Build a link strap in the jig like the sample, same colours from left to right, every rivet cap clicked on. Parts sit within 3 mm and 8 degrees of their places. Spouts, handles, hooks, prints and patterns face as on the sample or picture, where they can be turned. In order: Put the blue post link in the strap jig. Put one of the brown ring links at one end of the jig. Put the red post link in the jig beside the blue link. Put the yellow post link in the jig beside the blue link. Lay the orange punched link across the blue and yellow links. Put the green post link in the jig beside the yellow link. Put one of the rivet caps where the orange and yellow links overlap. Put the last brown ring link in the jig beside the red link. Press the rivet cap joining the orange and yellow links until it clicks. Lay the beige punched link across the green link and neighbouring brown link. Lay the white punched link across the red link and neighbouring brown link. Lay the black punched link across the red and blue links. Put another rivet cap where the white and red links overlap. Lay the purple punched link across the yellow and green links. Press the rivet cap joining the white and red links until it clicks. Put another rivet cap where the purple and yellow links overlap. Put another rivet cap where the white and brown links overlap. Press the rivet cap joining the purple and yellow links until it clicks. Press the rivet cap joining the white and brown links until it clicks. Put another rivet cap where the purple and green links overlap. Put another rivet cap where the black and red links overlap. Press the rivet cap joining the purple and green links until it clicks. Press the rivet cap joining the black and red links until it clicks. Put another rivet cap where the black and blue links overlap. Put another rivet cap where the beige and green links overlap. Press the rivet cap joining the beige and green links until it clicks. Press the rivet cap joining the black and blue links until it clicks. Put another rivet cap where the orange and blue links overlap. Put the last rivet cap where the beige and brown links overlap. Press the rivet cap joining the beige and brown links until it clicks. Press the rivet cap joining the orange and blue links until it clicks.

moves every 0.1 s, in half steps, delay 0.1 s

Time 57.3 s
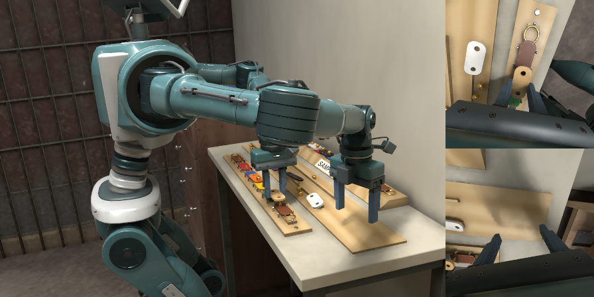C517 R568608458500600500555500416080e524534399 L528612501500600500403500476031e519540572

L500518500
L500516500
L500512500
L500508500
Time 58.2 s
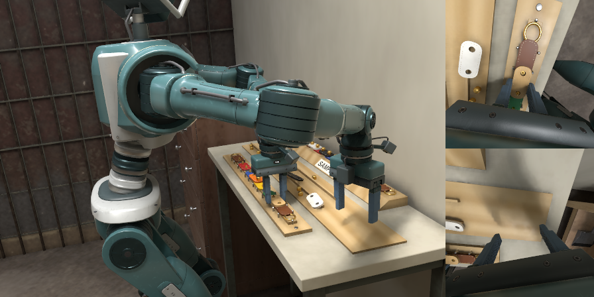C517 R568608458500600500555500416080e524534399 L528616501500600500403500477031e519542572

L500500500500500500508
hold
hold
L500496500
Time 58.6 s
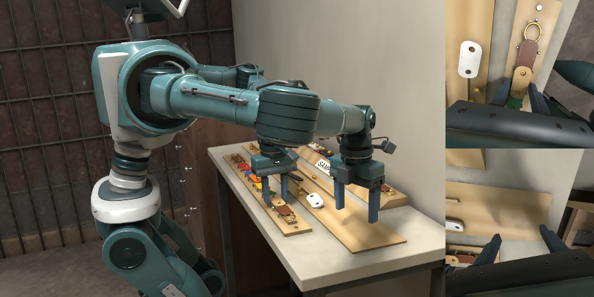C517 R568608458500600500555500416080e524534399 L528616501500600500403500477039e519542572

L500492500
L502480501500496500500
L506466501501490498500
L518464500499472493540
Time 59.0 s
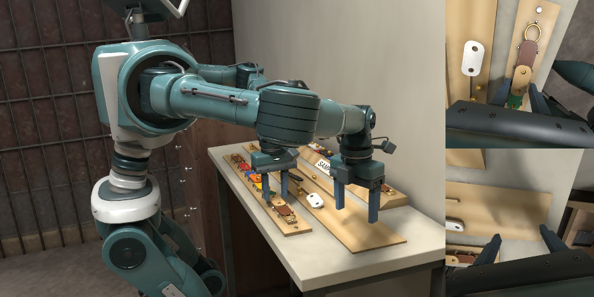C517 R568608458500600500555500416080e524534399 L528613501500600500403500475039e519541572

L536474501501444485540
L549488501500422479538
L556496498497412476500
L558500497491408475500
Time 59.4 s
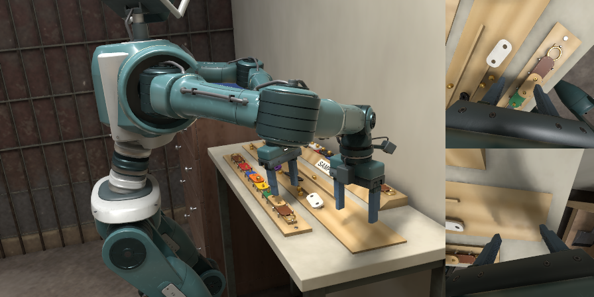C517 R568608458500600500555500416080e524534399 L536609501512599503423511437065e519538572

L559500500487408473500
L559502500484410471500
L555504499481416472500
L546506499481430476500
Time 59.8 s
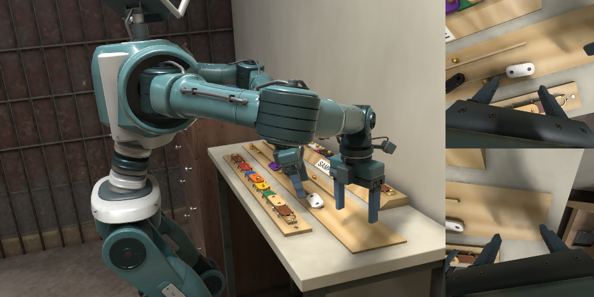C517 R568608458500600500555500416080e524534399 L549609501530595507481513403080e519539569

L531504501486452484500
L516502499491474491500
L507502499
hold
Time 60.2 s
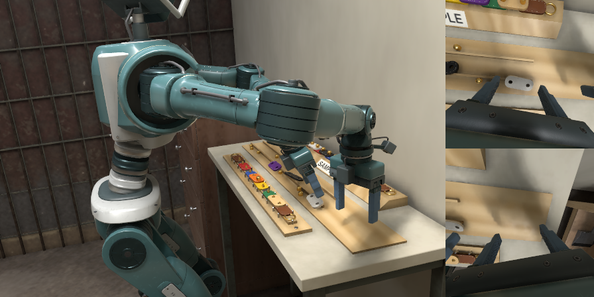C517 R568608458500600500555500416080e524534399 L554610501537592509511505401080e519542567

hold
hold
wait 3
L500514500503500499500
L499528502504498500500
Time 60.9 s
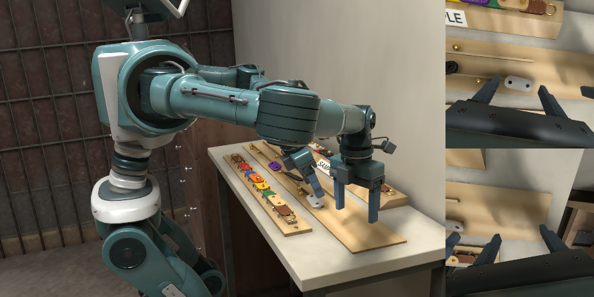C517 R568608458500600500555500416080e524534399 L555610501538592509512505401080e519542567

L497534501
L500532500503500499500
L498526499
L500516500
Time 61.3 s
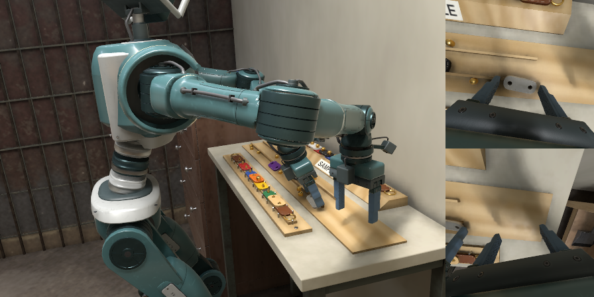C517 R568608458500600500555500416080e524534399 L554617501538592512512508401080e518546565

L500508500
hold
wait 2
L500500500500500500460
L500498500500500500460
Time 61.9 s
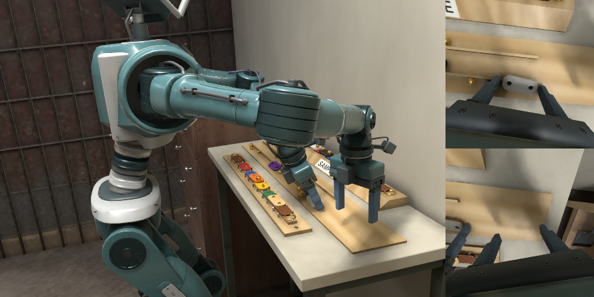C517 R568608458500600500555500416080e524534399 L554618501538592512512508401080e518547564

L500498500500500500460
L500500500500500500460
L502500501500500500490
L500500500500500500490
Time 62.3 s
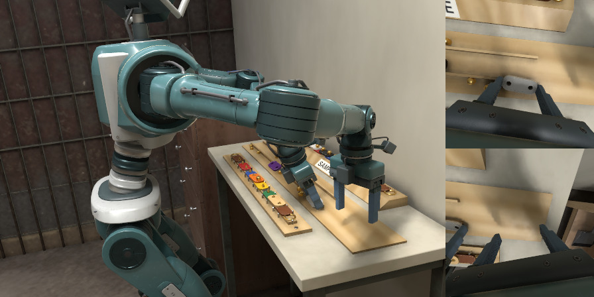C517 R568608458500600500555500416080e524534399 L554618501538592512512508401068e518547564

L500500500500500500490
hold
R499500506 L500492500
R498500512 L500474500
R493498530501500503500 L495460509499500502500
R486498552499500506500 L489456521498498504500
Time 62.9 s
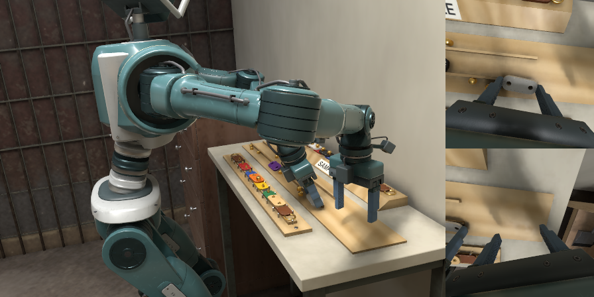C517 R568608459500600500555500416080e524534400 L554617501538592512512508401068e518546565

R483498570498500508500 L475466548497498505500
R483500579498500508500 L459480578497496510500
R482500581498500508500e543500556 L448492599495496513500
R479500582498500508500 L443498608494496515500
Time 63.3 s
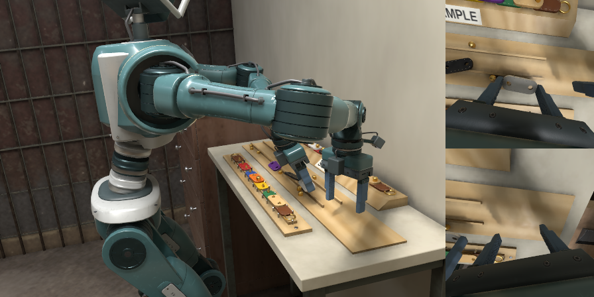C517 R564608472495600499555502416080e531536408 L549609510534593510513506401068e518542576

R482498581498500508500 L442500610494496515500
R480500580498500508500 L440502609496494516500e455490610
R482500581499500506500 L440502609497494514500e446488607
R482500581499500506500 L440502609495496513500e433484609
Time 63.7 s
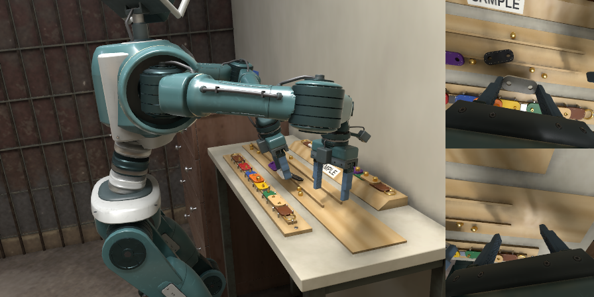C517 R560608489489599497555504416080e540536422 L536608533524597507516503401068e511540601

R482500581498500508500 L440502609494496515500
R480500580498500508500 L442502610496494516500
R480500580498500508500 L442502610497494514500
R482500581501500507500 L440500609497496514500
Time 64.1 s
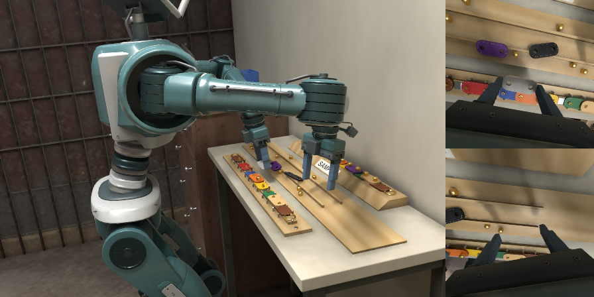C517 R556608507483599496554505416080e545538437 L523609555514599504520501402068e495538623

R482500581499500506500 L441500607497496514500
R482500581498500508500 L447502601497496514500e389482556
R482500581498500508500 L457508581499496511500e409484540
R482500581499500506500 L472514553499498506500
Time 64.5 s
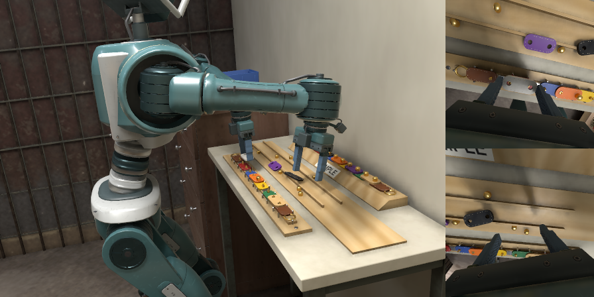C517 R551608524478597494554508416080e546540454 L511609577503600501523500403068e471535638

R483500579499500506500 L486516527500498504500
R483500575499500506500 L497512510
R486502561499500506500 L501508503
R491504538
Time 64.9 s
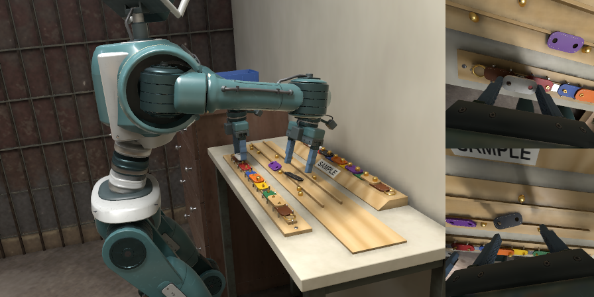C517 R547608540472596493553509416080e544542471 L506611584500600500524500403068e463535641

R497506519
R501504507502500501500
R502502501
hold
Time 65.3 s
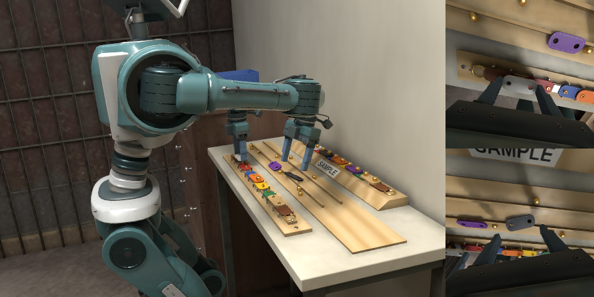C517 R546609546470595493553510416080e542543477 L507612584500600500524500403068e463535641

hold
hold
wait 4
R495516497 L498506499501506503500
R491530495499500502500 L498512499503508506500
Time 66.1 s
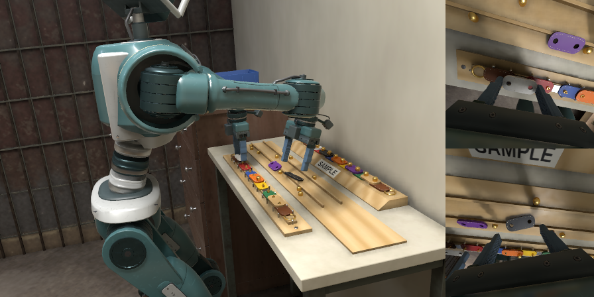C517 R546609546470595493553511416080e543543477 L507612584500600500524500403068e463535641

R494536494 L500516500
R498532499499500502500 L501516498
R500526500 L500514500500502500500
R500518500 L500508500
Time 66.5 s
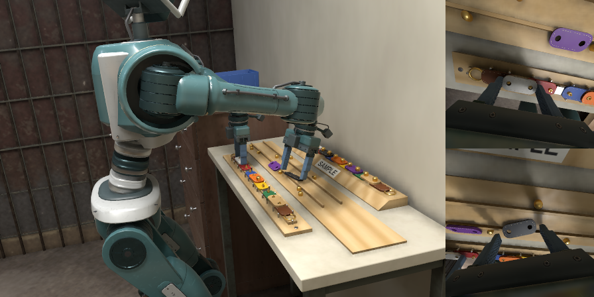C517 R545616545469595493553511416080e542547478 L506615584497600502520502402068e466536640

R500508500
hold
hold
hold
R501500498500500500460 L500502500500500500510
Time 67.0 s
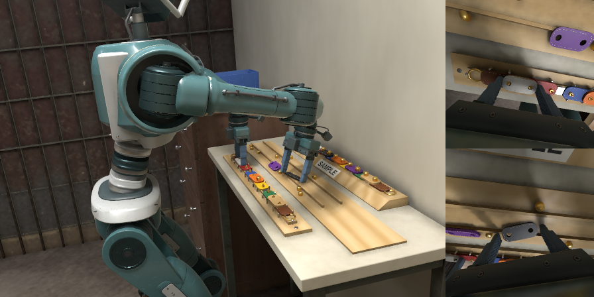C517 R544618545469595493553511416080e541548478 L506615584497600502520502402068e466536640

R501500498500500500460 L500502500500500500509
R500500500500500500460
R500500500500500500460
R500500500500500500490
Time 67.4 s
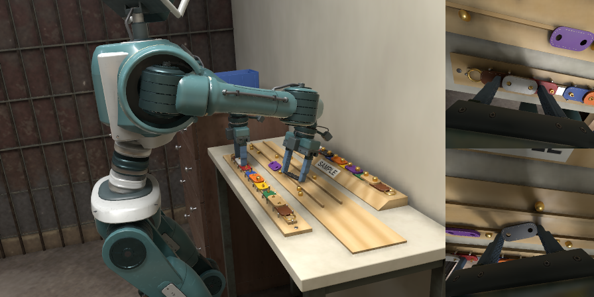C517 R544618545469595493553511416069e541548478 L506616584497600501520502402077e466536640

R500500500500500500490
R500500500500500500490 L500496500
L500492500
R500490500 L501482507
R500474500 L504470518
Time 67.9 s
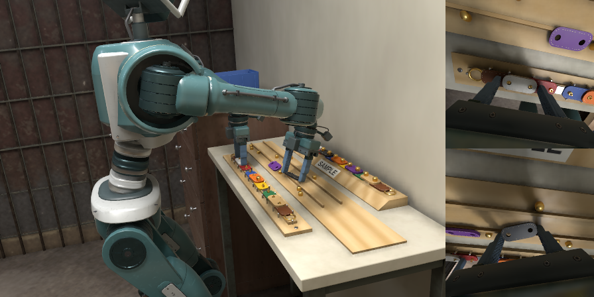C517 R544618545469595493553511416069e541548478 L506615584497600502520502402077e465536640

R494460503501502498500 L511468544500498500460
R481456510500506496500 L517478579501498498460
R458464523499512488500 L522488609501498498460
R431480536499518481500 L525496620499498497460
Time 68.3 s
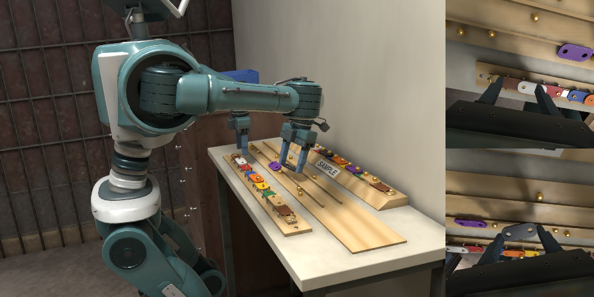C517 R542609546471596494551510414069e543544476 L509609596498600502521502402061e458533642

R413494545499522477500 L526500622499498497465
R406500550500526475500 L525500624499498497500
R406502550502528474500 L525500620501498498500
R409502547503526477500 L524500612501498498500
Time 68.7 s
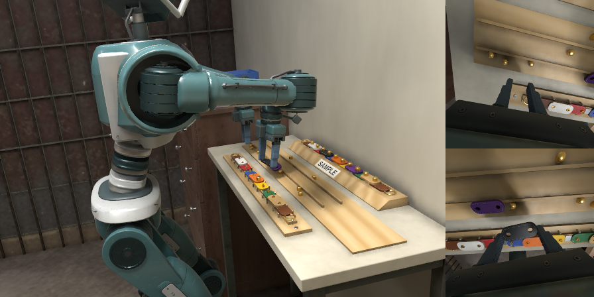C517 R524608555488599497537501407069e541541482 L514609622499600500522500403025e447532643

R429506535503520481500 L519504592501498498500e499494502
R456514524502514488500 L511510560e504494500
R478516511503508495500 L507512529
R491514504 L502510508500500500500
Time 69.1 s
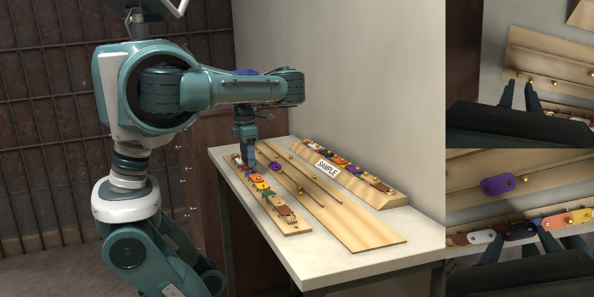C517 R511610562500600500524500403069e537540492 L517610639500600500523500403022e446531643

R498508499500500500500 L502508501
R502504501
hold
hold
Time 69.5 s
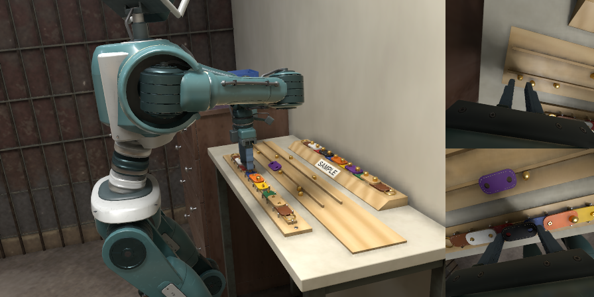C517 R510611563500600500524500403069e536541493 L517611639500600500523500403022e447532643

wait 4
R499506497 L498512499
R497512496 L496526500
R498516499 L496536500
R500516500 L498534499
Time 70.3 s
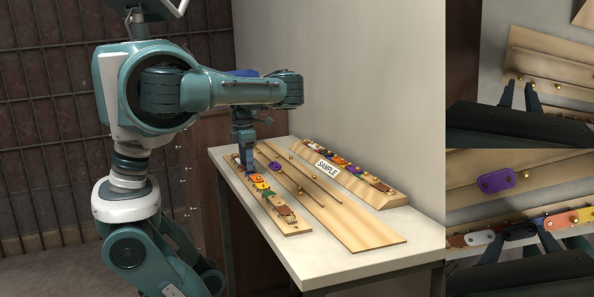C517 R510612562500600500524500403069e536541493 L517614639500600500523500403022e447532643

R500512500 L501524498
R500508500 L500516500
hold
hold
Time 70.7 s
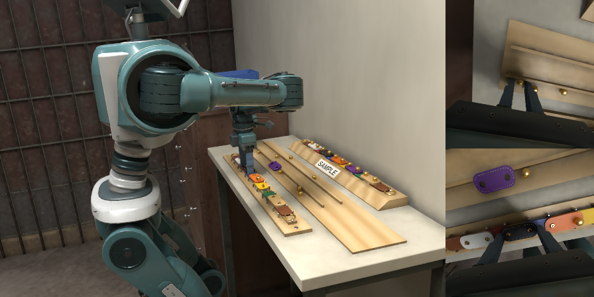C517 R510615562500600500524500403069e536543493 L516619639500600500523500403022e449534643

hold
R500500500500500500510 L500500500500500500478
R500500500500500500509
hold
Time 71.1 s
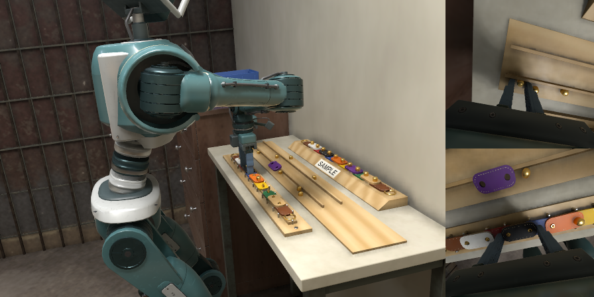C517 R510615562500600500524500403069e536543493 L516620639500600500523500403021e449534643

hold
hold
hold
R500498500
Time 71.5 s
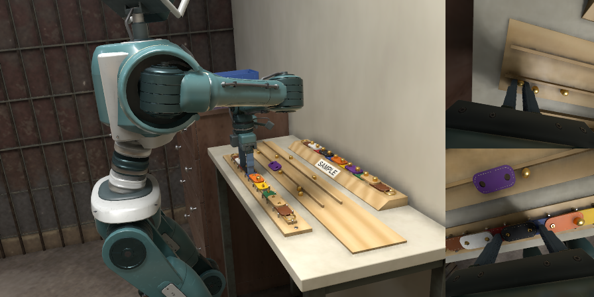C517 R510615562500600500524500403078e536543493 L516620639500600500523500403012e449534643

R500492500
R504480502499500497500 L500490500
R512468507501500494500 L500472500
R534466518504498484500 L500456500
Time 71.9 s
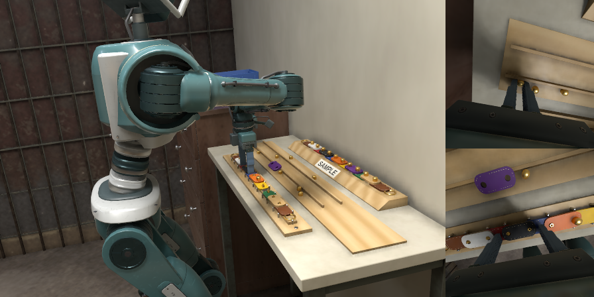C517 R510613562501600500524500403078e536542493 L516619639500600500523500403012e449533643

R566476530506496472500 L502450501
R587488537509496462500 L502460501
R596496542509496457500 L502476501
R581500536508496464500 L500490500
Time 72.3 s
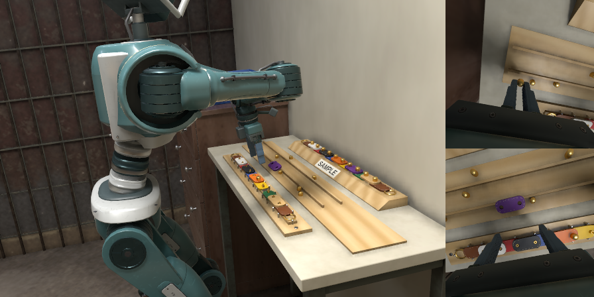C517 R522608568519598504526499403078e535536495 L517610639500600500523500403012e446532643

R554502526504496475500
R531502514503498486500
hold
hold
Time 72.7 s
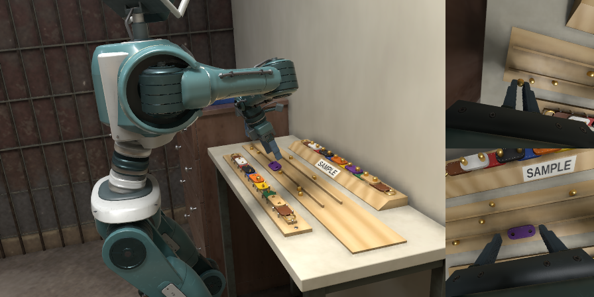C517 R534609574537592509528498404078e533534499 L517609639500600500523500403012e446531643

hold
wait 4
R500514500501502503500
R498528499503504504500
R498536499504504502500
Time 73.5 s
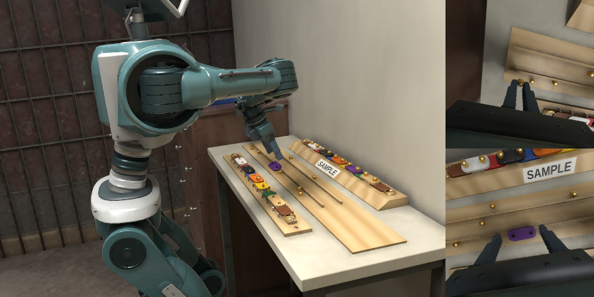C517 R535609574537592509527499404078e533535499 L517609639500600500523500403012e446531643

R498534499502502501500
R498528499e495510504
R499518502
hold
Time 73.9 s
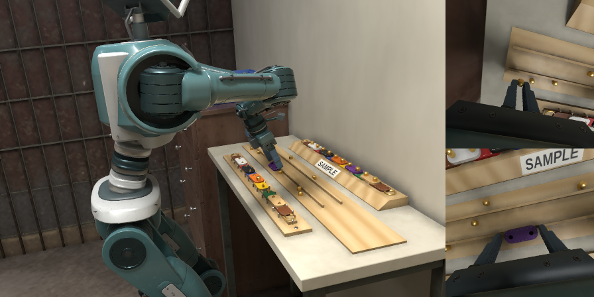C517 R534616573536593509525500403078e532539499 L517609639500600500523500403012e446531643

hold
hold
R501500498
R500500500500500500460
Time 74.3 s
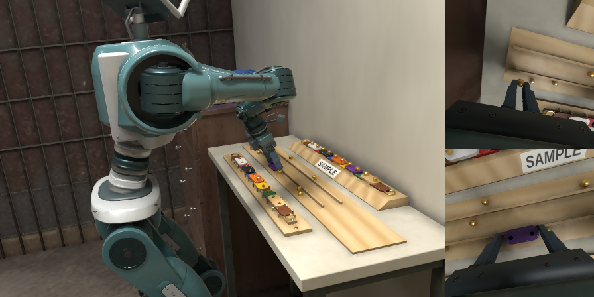C517 R534617574536593509525500403078e532539500 L517609639500600500523500403012e446531643

R500500500500500500460 L498500492
R500500500500500500460 L495500479
R500498500500500500490 L491500457
R500496500500500500490 L486500436
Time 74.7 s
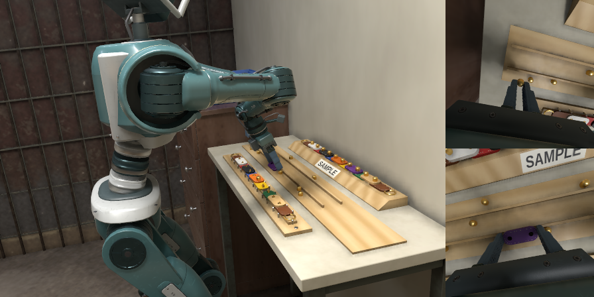C517 R534617574536593509525500403069e532539500 L516609637500600500523500403012e446531643

R500482500500500500490 L483500425
R499468497 L483500421
R495460484500500504500 L483500421
R490462463498502508500 L483500421e515494501
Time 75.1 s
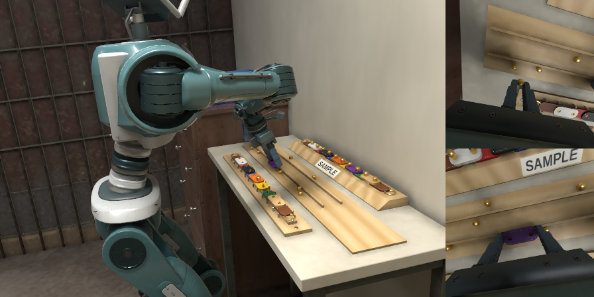C517 R535615574536593510525500403069e533537499 L514609625500600501524501403012e445532643

R486474432497502514500 L483500421
R478488405494502520500 L483500421
R476498388493500521500 L481500420
R473500384494500524500 L481500420
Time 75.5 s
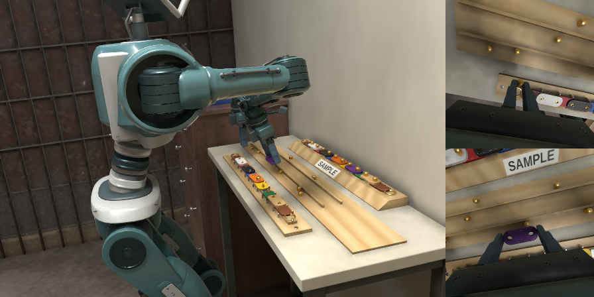C517 R532608560528596508524501403069e540532487 L510609606500600501524501403012e450532643

R470502385493502526500 L481500420497500501500
R470502385493502526500 L483500421
R472502390492500523500e514496401 L483502425
R476504399493500521500e507496411 L486502432
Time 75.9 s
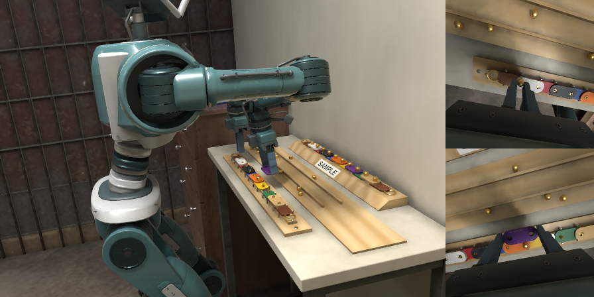C517 R527608536511599504524501403069e546532466 L507609589500600500524500403012e458533642

R484510428494502515500e502498436 L489508451
R490516459497500510500 L494512472
R495514484498500504500 L497512489
R498512495 L499510497
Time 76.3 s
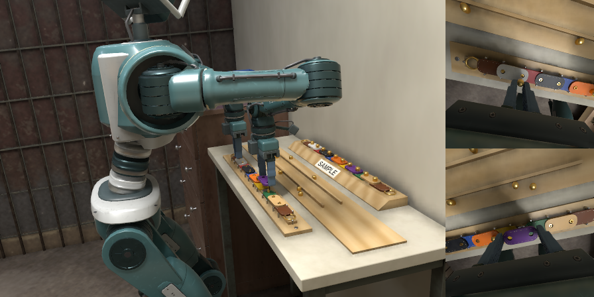C517 R523610521500600500524500403069e547532452 L505610579500600500523500403012e466535640

hold
hold
hold
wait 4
R500506500500502500500 L508504502
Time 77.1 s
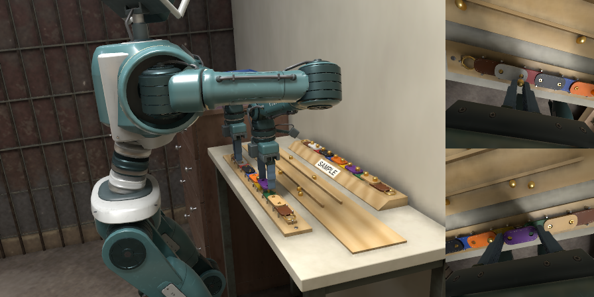C517 R523611520500600500524500403069e547533452 L504611578500600500524500403012e467536639

R502514501 L514506503
R502518501500502500500 L512508502e511494497
R500516500 L506510501e508494498
R500512500 L500510500e503500499
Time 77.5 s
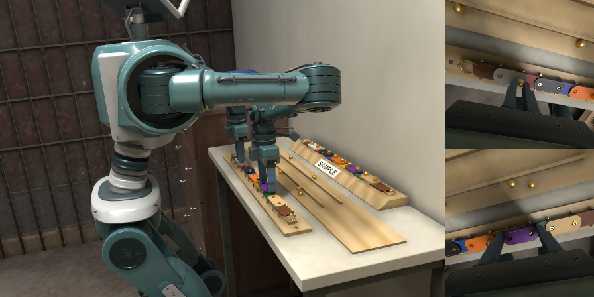C517 R523613520500600500523500403069e547534452 L506612579500600500523500403012e468536639

R500510500 Le500504500
R500510500 L500504500
hold
hold
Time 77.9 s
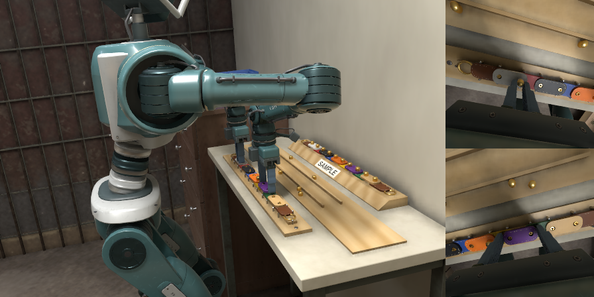C517 R523614520500600501522501403069e547535452 L506614579500600500524500403012e468536639

hold
R500504500
R500498500498502499500
hold
R500502500
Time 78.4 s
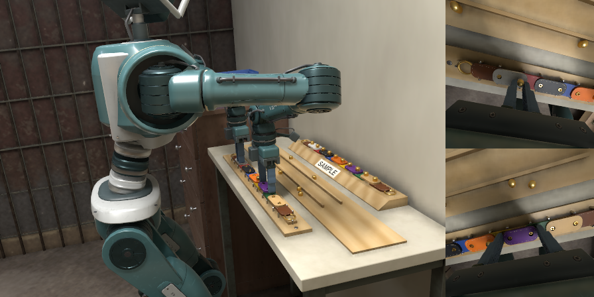C517 R523614520500600500522500402069e547535452 L506614579500600500523500403012e468536639

R500506500
R500510500
hold
hold
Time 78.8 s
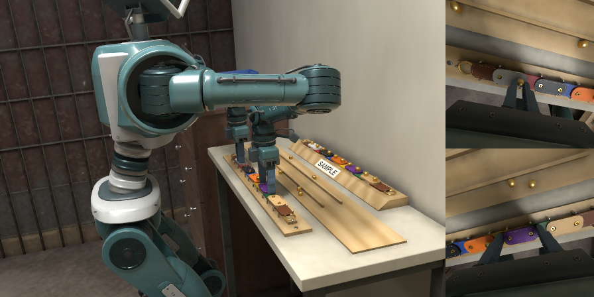C517 R523614520500600500522500402069e547535452 L506614579500600500523500403012e468536639

hold
R500500500500500500510 L500500500500500500510
R500500500500500500509 L500500500500500500507
hold
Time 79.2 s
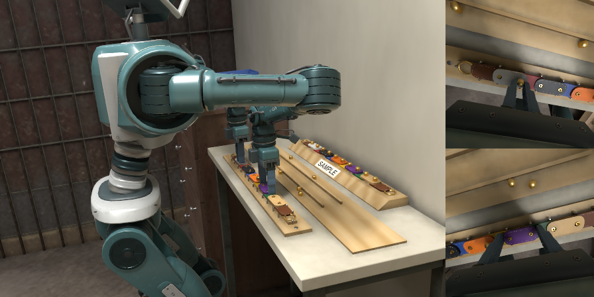C517 R523615520500600500522500402069e547535452 L506614579500600500524500403013e468536639

hold
R500498500 L500498500
R500492500 L500496500
R500482500 L502492501
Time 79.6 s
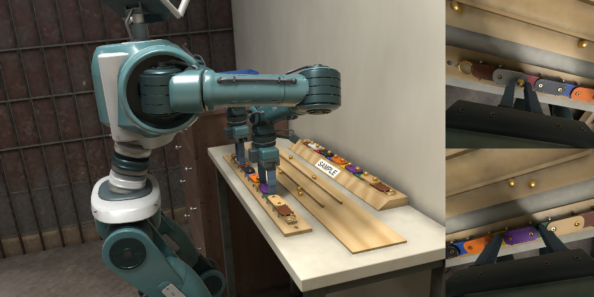C517 R523615520500600500522500402078e547535452 L506613579500600500524500403019e468536639

R500470500500498500500 L505484503
R500468500500498500460 L508484502
R498476499500498500460 L506490501
R498488499500498500460 L504498500
